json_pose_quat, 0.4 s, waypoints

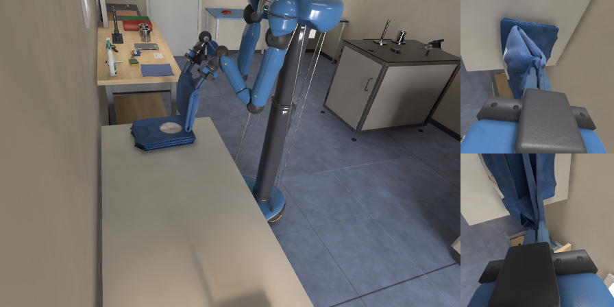R 456 -203 372, 50 13 -86, 83 19 52, 8. L 409 6 372, 53 -3 -84, 83 23 51, 8. Base. Camera 595 1506 1061, -22 -77 -60, -98 20 10
{"right": {"position": [0.456, -0.203, 0.372], "rotation": [0.161, 0.598, 0.755, 0.216], "gripper": 0.008}, "left": {"position": [0.409, 0.006, 0.372], "rotation": [0.227, 0.598, 0.752, 0.162], "gripper": 0.008}, "base": [0.000, 0.000, 0.000]}

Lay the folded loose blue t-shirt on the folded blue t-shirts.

{"right": {"position": [0.456, -0.202, 0.373], "rotation": [0.162, 0.597, 0.756, 0.215], "gripper": 0.006}, "left": {"position": [0.408, 0.007, 0.372], "rotation": [0.227, 0.597, 0.751, 0.166], "gripper": 0.005}}
